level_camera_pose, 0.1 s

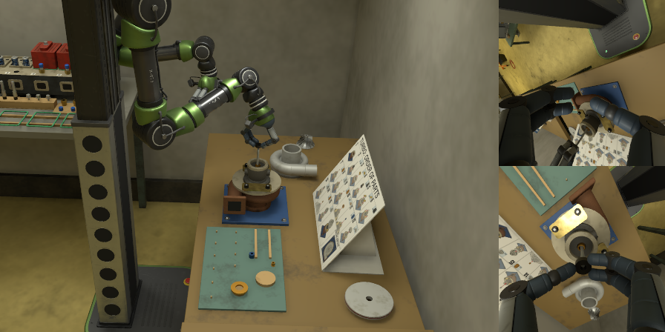R 72 944 1634, -3 100 1, -87 -3 50, 15, tips 0 -16 129, 12 16 131, -12 15 131. L -128 920 1801, -15 81 -57, 50 56 66, 21, tips 0 19 129, 12 -18 131, -12 -19 130. Base. Camera 1184, 2 53 85, 100 -4 0
R518736658497600501413497550015t500500500i500500500m500500500 L468730700485581443550556566021t500500500i500500500m500500500 B500500500

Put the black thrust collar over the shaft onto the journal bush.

R518741658497600501413497550011t500501499i500499499m500499499 Li500499500
